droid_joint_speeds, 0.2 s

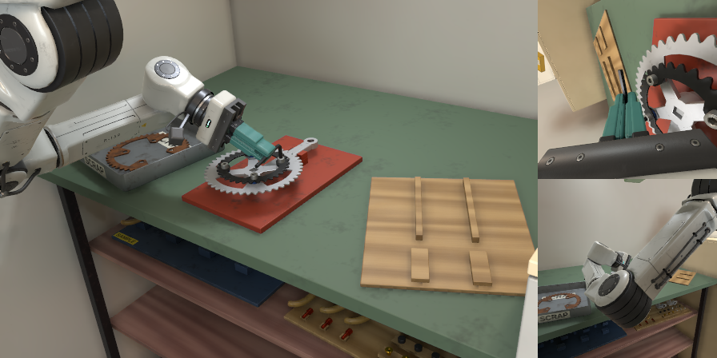R joints -113 51 102 106 -108 -71 -13, 666 116 101, 38 -78 -50, -23 44 -87, 5. Torso joints 524. Base. Camera 131 -680 575, 49 72 -48, 80 -60 -9

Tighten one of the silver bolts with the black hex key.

[0.44, 0.13, -0.19, -0.43, -0.30, -0.52, 0.54, 1.00, 0.000, 0.000, 0.000, 0.00]
